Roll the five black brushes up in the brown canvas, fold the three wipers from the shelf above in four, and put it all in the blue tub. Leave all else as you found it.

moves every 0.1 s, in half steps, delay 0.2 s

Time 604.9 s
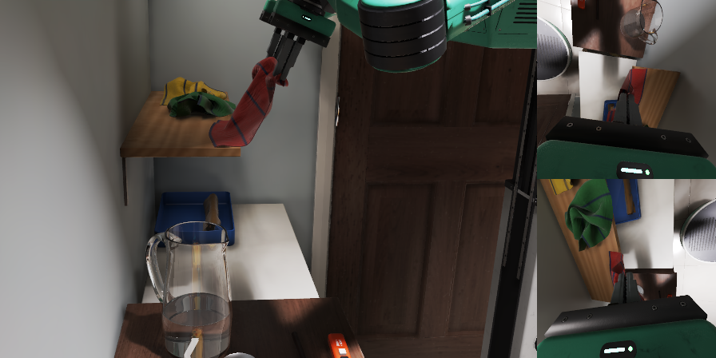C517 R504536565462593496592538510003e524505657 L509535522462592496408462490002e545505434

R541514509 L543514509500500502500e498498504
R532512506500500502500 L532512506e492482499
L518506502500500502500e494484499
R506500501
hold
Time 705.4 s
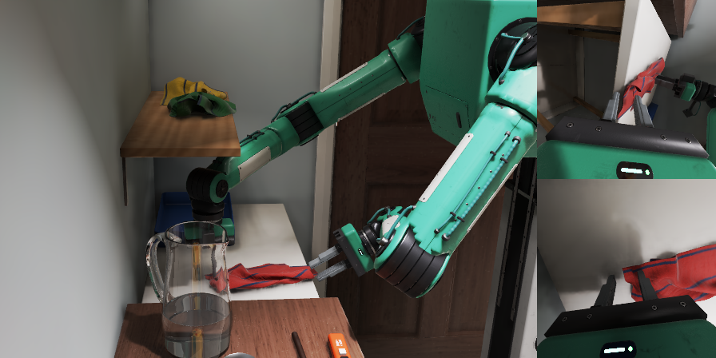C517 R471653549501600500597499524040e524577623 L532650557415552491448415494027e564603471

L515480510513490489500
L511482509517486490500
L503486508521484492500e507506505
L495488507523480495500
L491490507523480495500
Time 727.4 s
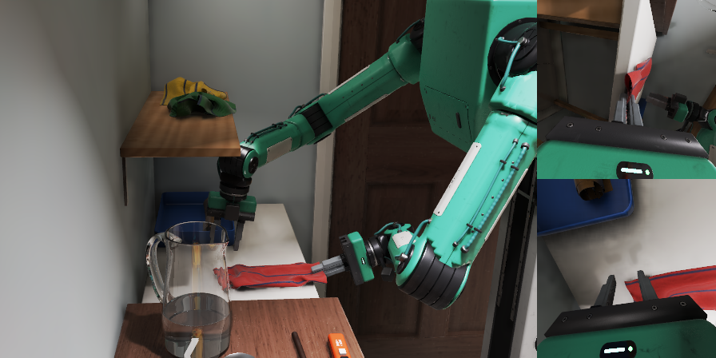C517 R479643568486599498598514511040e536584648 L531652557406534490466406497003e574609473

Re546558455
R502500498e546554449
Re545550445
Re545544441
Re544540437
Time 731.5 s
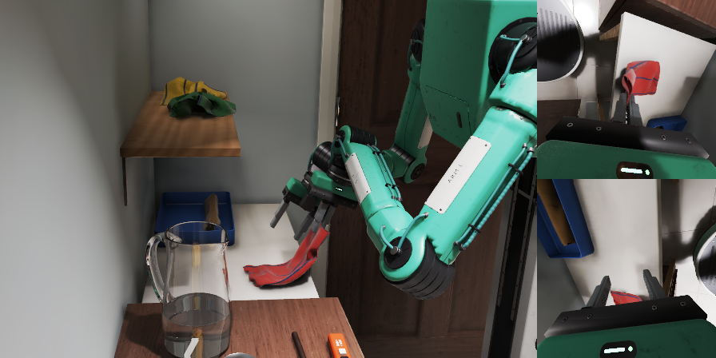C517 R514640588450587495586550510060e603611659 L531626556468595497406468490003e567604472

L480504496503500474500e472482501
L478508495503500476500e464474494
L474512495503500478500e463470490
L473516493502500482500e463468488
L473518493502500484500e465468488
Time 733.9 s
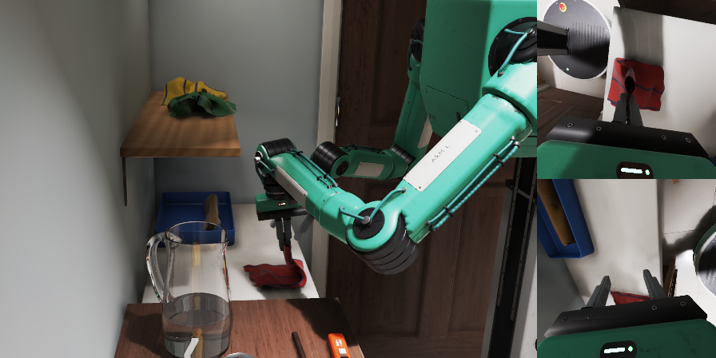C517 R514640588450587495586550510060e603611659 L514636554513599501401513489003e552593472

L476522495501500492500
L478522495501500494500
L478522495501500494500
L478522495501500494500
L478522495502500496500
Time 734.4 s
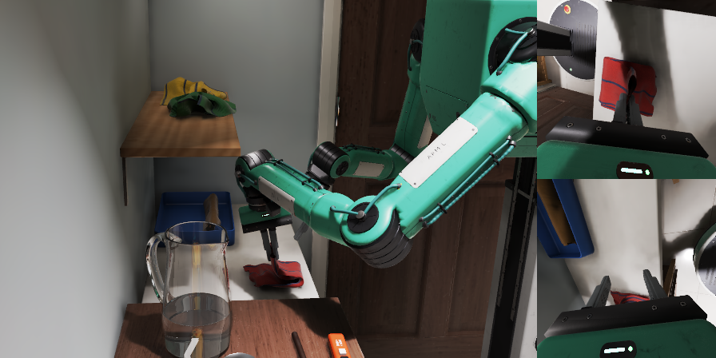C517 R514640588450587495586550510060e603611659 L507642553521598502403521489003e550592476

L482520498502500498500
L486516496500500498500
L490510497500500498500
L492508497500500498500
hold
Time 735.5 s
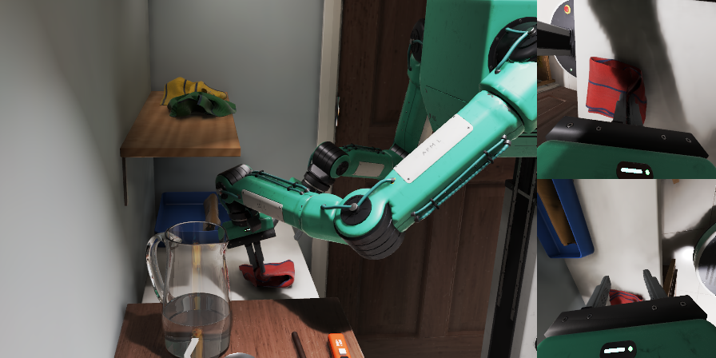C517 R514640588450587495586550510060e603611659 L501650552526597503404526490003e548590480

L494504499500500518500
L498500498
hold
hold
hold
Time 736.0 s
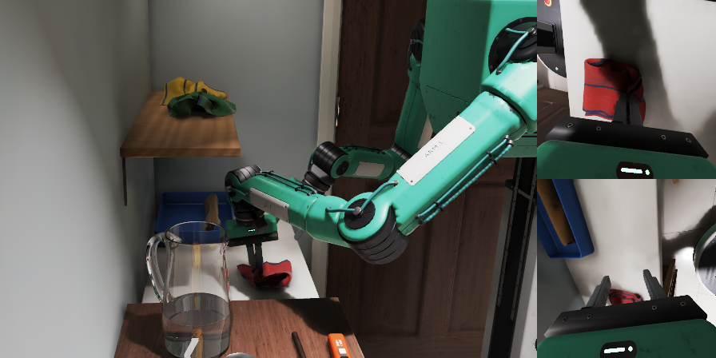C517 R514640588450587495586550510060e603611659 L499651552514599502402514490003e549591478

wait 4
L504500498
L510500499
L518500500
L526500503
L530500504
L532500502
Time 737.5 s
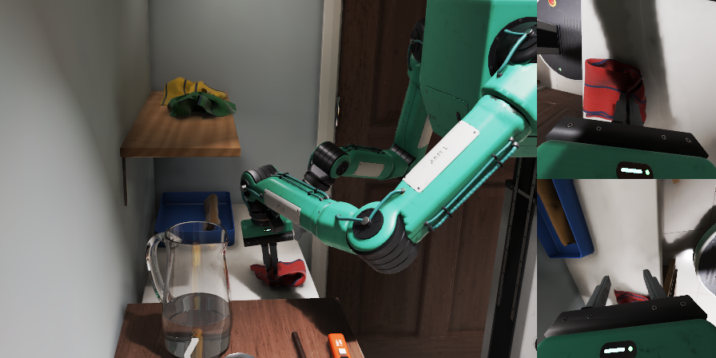C517 R514640588450587495586550510060e603611659 L508651554514599502402514490003e553594475

L522500501
L514502502
L508500501
hold
hold
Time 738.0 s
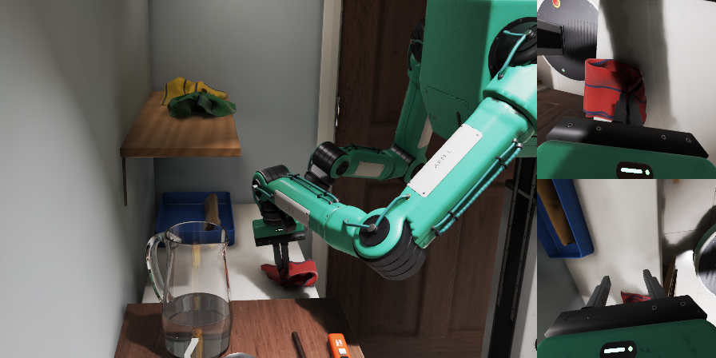C517 R514640588450587495586550510060e603611659 L514651554514599502402514489003e555596473

hold
L506500499
L512500499
L512500499
hold
hold
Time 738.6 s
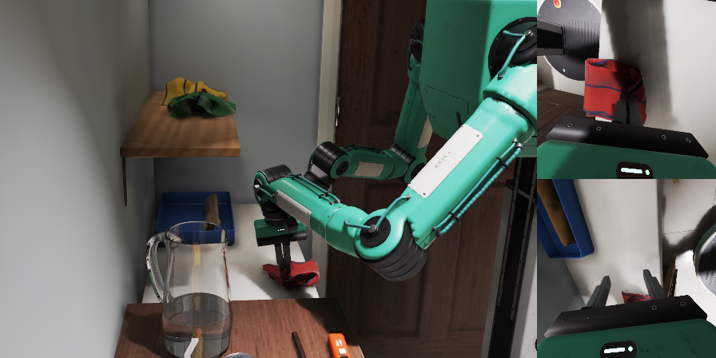C517 R514640588450587495586550510060e603611659 L515651554514599502402514489003e556597473

hold
R511500495500500504500
R521502490499500508500
R534502488498500514500
R544506483498500518500
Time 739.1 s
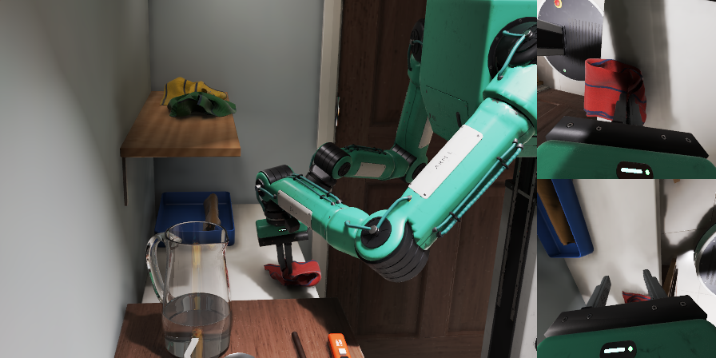C517 R516641588449586495585552509060e604611659 L516651554514599502402514490003e556597473

R555510476497500524500
R560512471497500526500
R561514465497500526500
R557518460497500528500
R550522454497500526500
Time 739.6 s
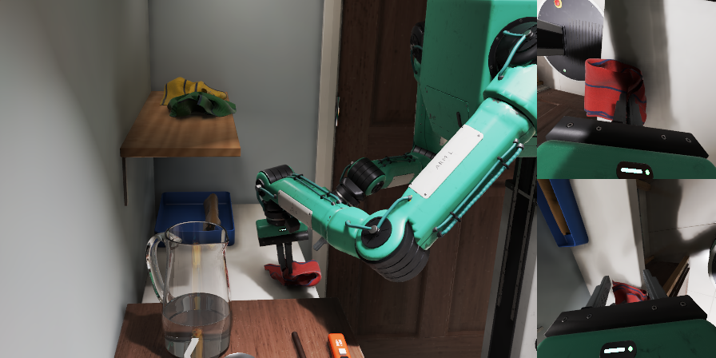C517 R529643582433574493573568508060e621609659 L516651554514599502402514489003e556597473

R542522451497500526500
R533522445497500524500
R523522442499500522500
R515518445500500518500
R509512455498498514500
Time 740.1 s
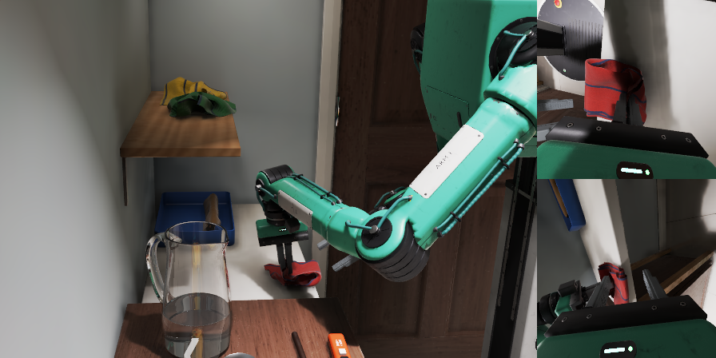C517 R540649568417556491555583506060e639609650 L516651554514599502402514489003e556597473

R504506464499498510500
R499504476499500506500
R499502488
R500500496
hold
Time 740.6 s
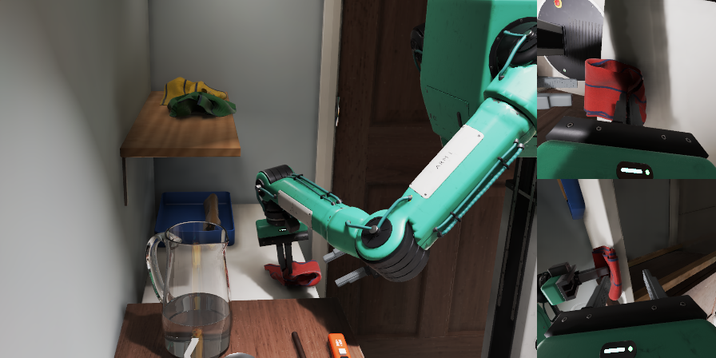C517 R542652558412547490547588505060e642611640 L516651554514599502402514489003e556597473

hold
R492498499500500500497
R482496498500500500496
R470494496
R464494496
R464496496
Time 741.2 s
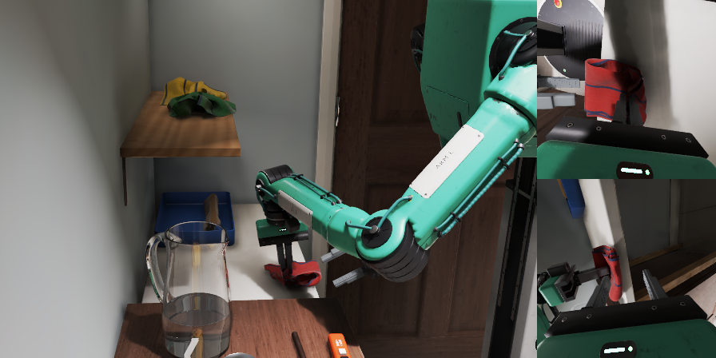C517 R540652558412547490547588505060e640612639 L516651554514599502402514489003e556597473

R466494496500500500496
R478496497
R488496499500500500496
R498498500
R504498500500500502496
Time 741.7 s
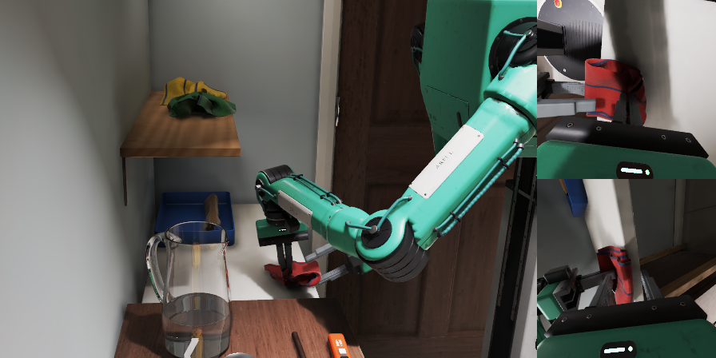C517 R530651557412547490547588505052e634615636 L516651554514599502402514489003e556597473

hold
R504500500500500500496
hold
R504498500500500500496
hold
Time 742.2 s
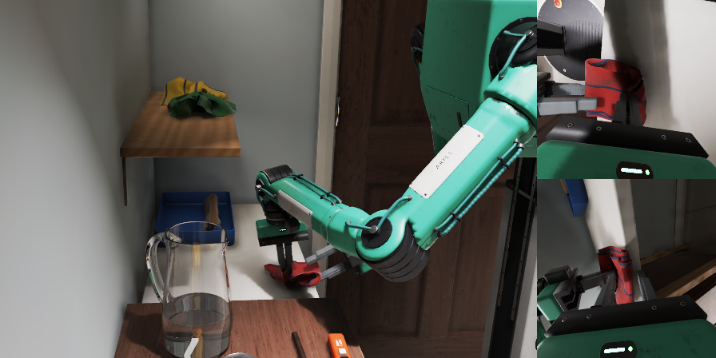C517 R530651557412547490546588505040e634615636 L516651554514599502402514489003e556597473

R502500500500500500496
hold
R502498498500500500496
R502498498
R502498500500500500496
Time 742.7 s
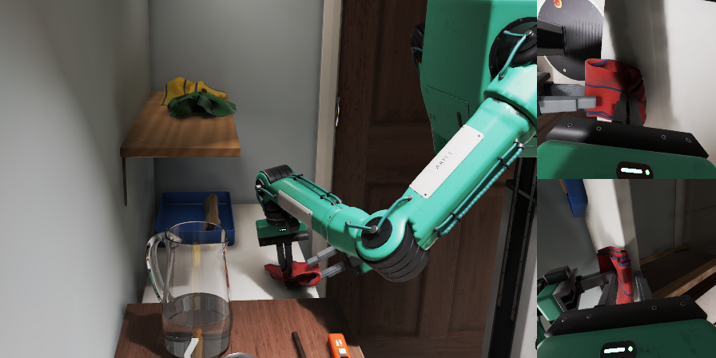C517 R530651557412547490547588505032e634615636 L516651554514599502402514489003e556597473

hold
R502498500500500500496
hold
R502500498500500500496
hold
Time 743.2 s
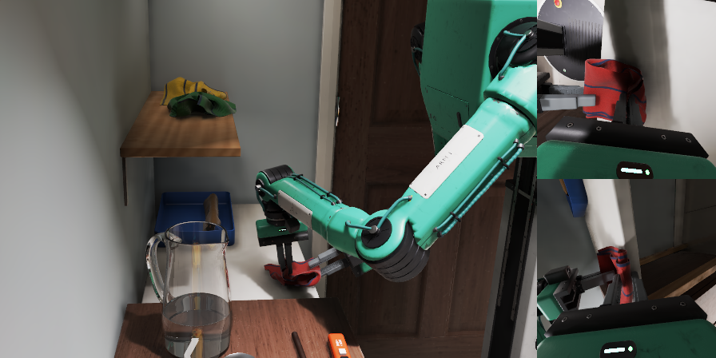C517 R531651557412547490547588505020e634615636 L516651554514599502402514489003e556597473

R500498500500500500496
hold
hold
hold
R502500500500500502496
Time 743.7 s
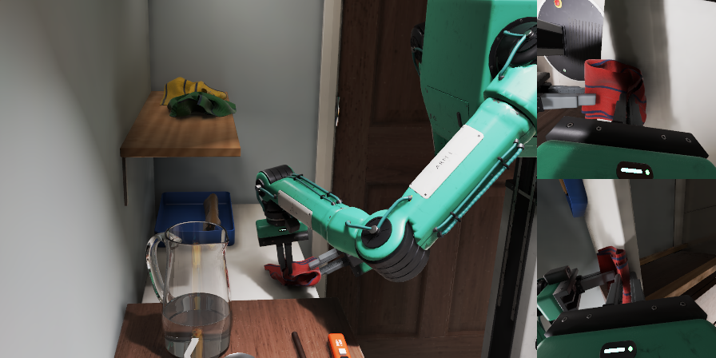C517 R530651557412547490547588505014e634615636 L516651554514599502402514489003e556597473

hold
R502498500500500500500
hold
R502500498500500500497
R502500498500500500497
R502498500500500500497
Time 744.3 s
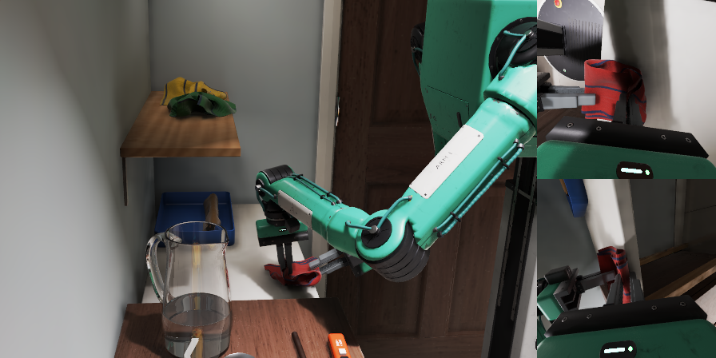C517 R530651557412547490546588505013e634615636 L516651554514599502402514489003e556597473

R502498500500500500497
R502500500500500500497
R502500500500500500505
hold
hold
L502498500500500500510
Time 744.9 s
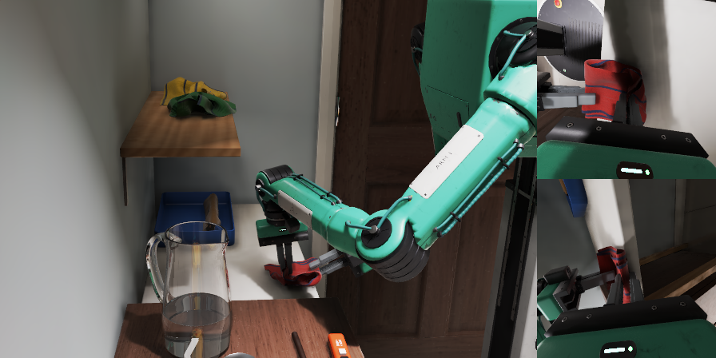C517 R531651557412547490546588505012e634615636 L516651554514599502402514489003e556597473

L502498500500500500506
L502500500500500502506
R500498498 L502498500
L502496500500500500514
L498492500
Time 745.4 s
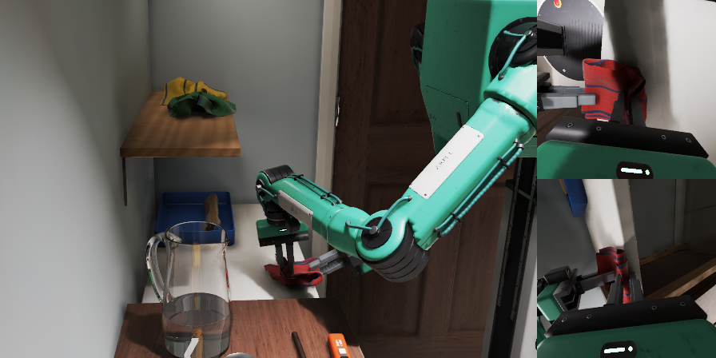C517 R531651557412547490546588505012e635615636 L516651554514599502402514489019e556597473

L498488500500500502505
L496482498
L495480495498500504500
L495474493497500506500
L495468487499500508500
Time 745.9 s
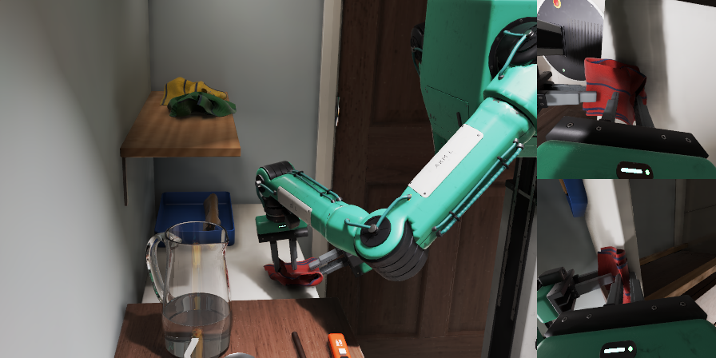C517 R530651557412547490546588505012e634615636 L515648554513599502401513489029e556596473

L497464477499500512500
L502462470498500516500
L507462461498502518500
L510462453498502520500
L514462447498500520500
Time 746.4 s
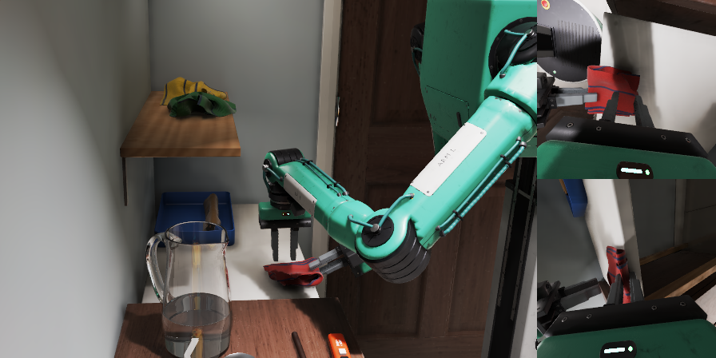C517 R530651557412547490546588505012e634615636 L514639548501600500401501489029e555594467

L517464442498500520500
L517470438498500520500
L518474436496500520500
L520476436496500518500
L520478434498500518500
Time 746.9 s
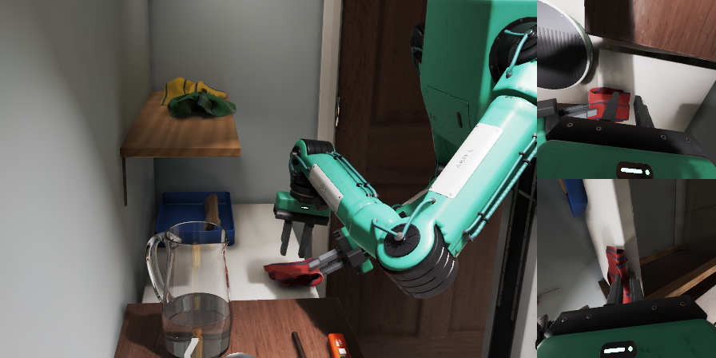C517 R530651557412547490546588505012e634615636 L518630532482598498402482490029e560591450

L517482442498500516500
L516486452499500512500
L512488465499500508500
L507490475499500506500
L506494487500500504500
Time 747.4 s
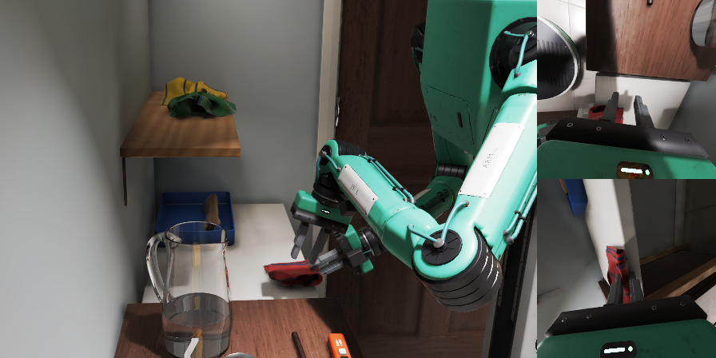C517 R530651557412547490546588505012e634615636 L522625517468595496406468490029e570587433

hold
L502500500
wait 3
L502498502
L502498504
hold
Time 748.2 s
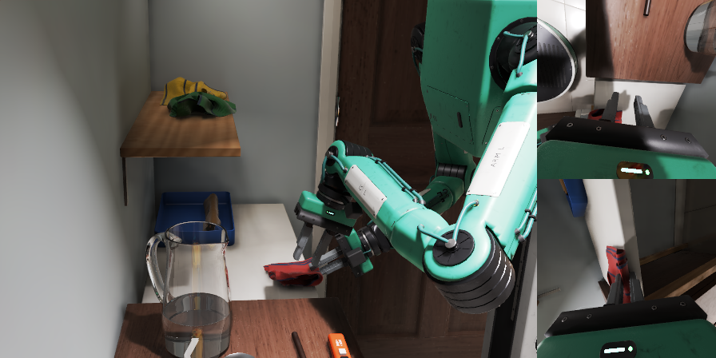C517 R530651557412547490546588505012e634615636 L523624514466594496407466490029e573585429

hold
hold
R502490502500500498500
R500478504500500496500
R497466506500500496500
R493460509503500494500
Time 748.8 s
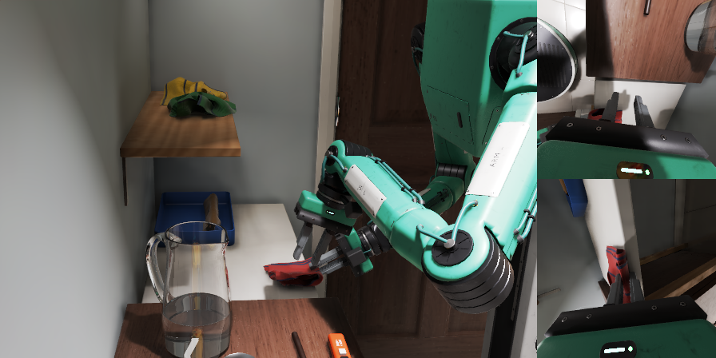C517 R530650557412547490547588505012e634615636 L523624514466594496407466490029e572585429

R486452512503500494500
R480446518501500494500
R473446523501500494500
R467450524501502494500
R462454528501502494500
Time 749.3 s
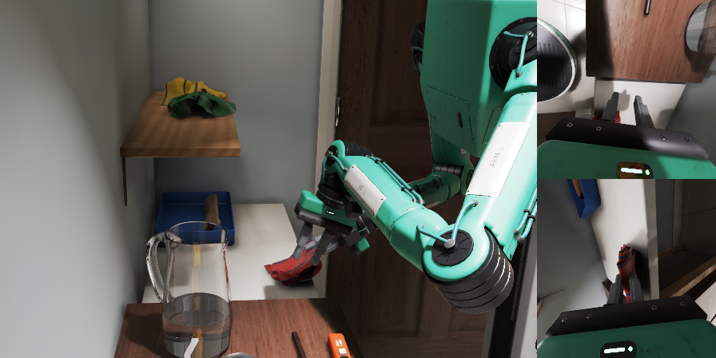C517 R527639560415552491552585506012e632615638 L523624514466594496407466490029e572585429

R460458534500500496500
R458464535500500496500
R455466537
R455470539
R455474543500500500500
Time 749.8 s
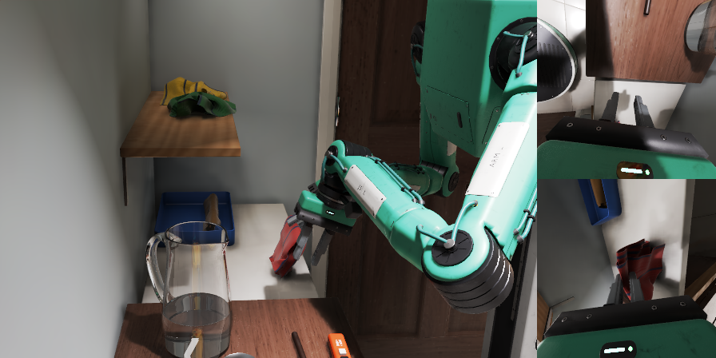C517 R516627568418557492556582506012e621616641 L523624514466594496407466490029e572585429

R454480545
R454482545
R461486538500500500500
R468488530
R477490525
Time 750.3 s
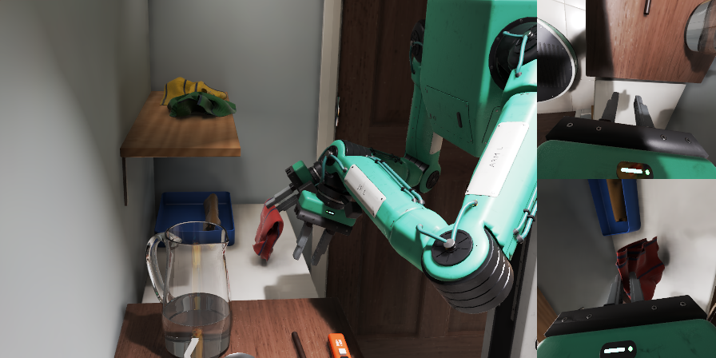C517 R503621580418557492557582506012e610615649 L523624514466594496407466490029e572585429

R486492518
R493496509
hold
R502498500
hold
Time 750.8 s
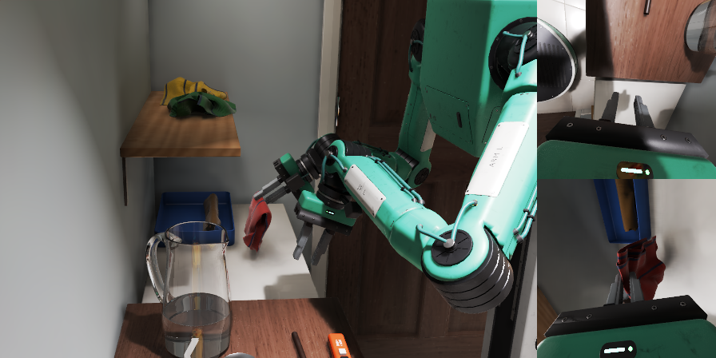C517 R497619585418557491557582506012e605613653 L523624514466594496407466490029e572585429

R502498500
hold
hold
hold
hold
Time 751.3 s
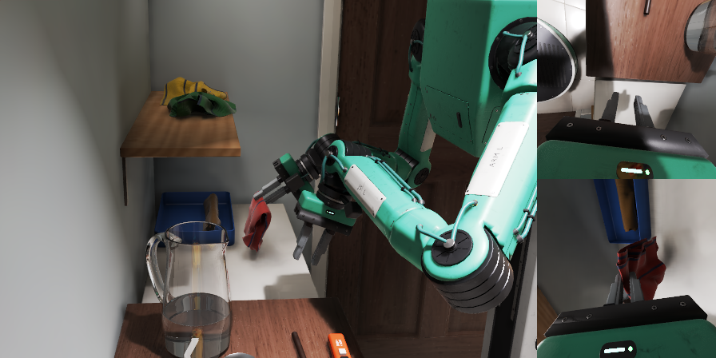C517 R497619585418557492557582506012e605613653 L523624514466594496407466490029e572585429

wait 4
Re508506487
Re527516461
Re541520440
Re544520431
R502500498500500500500e543518427
Re539516424
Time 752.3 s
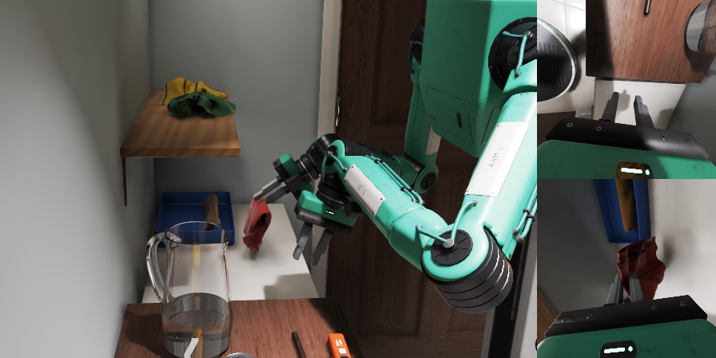C517 R497619585418557491557582506012e610616646 L522624514466594496407466490029e572585429

R502498500e535510428
Re522506454
hold
hold
hold
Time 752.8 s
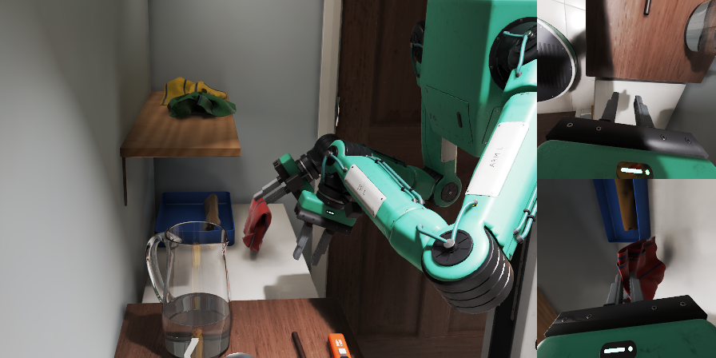C517 R497619585419557491557582506012e620619629 L523624514466594496407466490029e572585429

hold
hold
R497496508
R492494519
R489492529
